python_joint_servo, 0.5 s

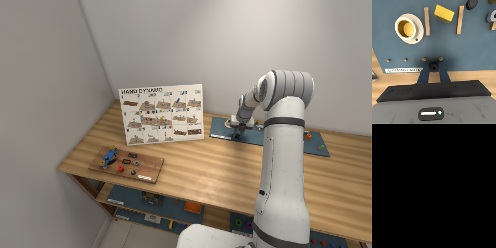R joints -3 49 88 0 43 0, 667 32 31, 0 0 -100, 6 -100 0, 23. Torso joints 556. Base. Camera 3 169 730, 69 16 -71, 23 -97 0
arm.servo_j([-0.053, 0.860, 1.529, -0.002, 0.755, -0.005])
arm.gripper.move(0.023)
torso.move(0.556)
base.move(0.000, 0.000, 0.000)

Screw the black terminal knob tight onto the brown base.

arm.servo_j([-0.107, 0.762, 1.610, -0.002, 0.771, -0.192])
arm.gripper.move(0.000)
